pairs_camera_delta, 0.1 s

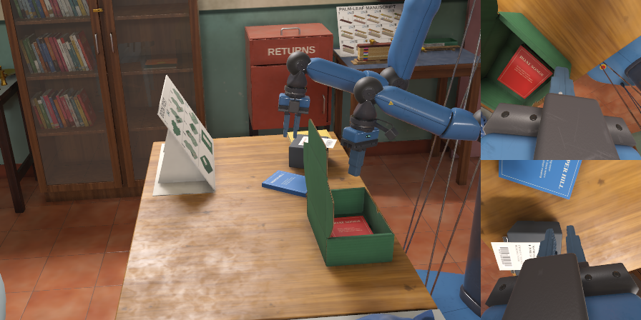R 160 -86 1799, -9 94 32, -99 -11 4, 20. L 312 29 1538, -9 93 35, 79 -15 60, 0. Base. Camera 788, -4 -91 -41

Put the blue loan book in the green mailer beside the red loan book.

R: position x=-26 y=+8 z=-16 rotation rx=+0.1 ry=-18.1 rz=-7.3 grip=-20 | L: position x=-20 y=-15 z=+34 rotation rx=+0.2 ry=-5.5 rz=-2.3 | base forward=+0 left=+0 turn_left=+0.0
